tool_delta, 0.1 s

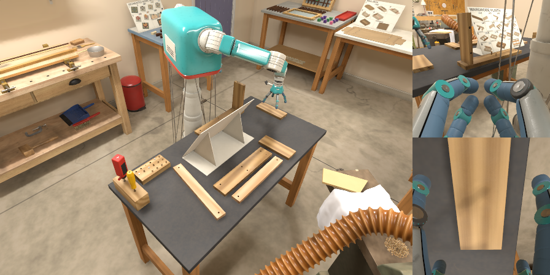R 465 945 1486, 0 100 0, 100 0 -2, 126, tips 0 -73 123, 73 0 123, 0 72 123, -73 0 123. L 98 906 1869, 14 -1 -99, -71 -70 -9, 14, tips 0 14 123, 14 0 123, 0 -14 123, -13 0 123. Base. Camera 1033, 0 65 76, 100 -1 0

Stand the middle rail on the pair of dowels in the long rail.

R500500537500500499500t500501500i500500500m500500500r500500501 L500500500500500500501t500500500i500500500m500499500r500500501 B500500500
